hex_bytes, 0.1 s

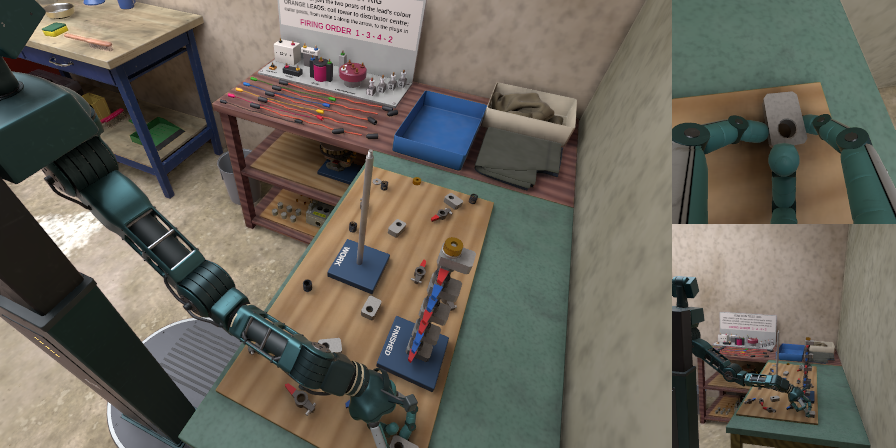R 124 824 185, 41 75 -53, -87 13 -48, 33, tips 0 -26 141, 24 14 156, 19 -11 99. Base. Camera 842, 1 73 68, 100 -2 0

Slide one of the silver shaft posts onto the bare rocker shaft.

8108017F6800800800E0B80082580A800800800800800800800800800
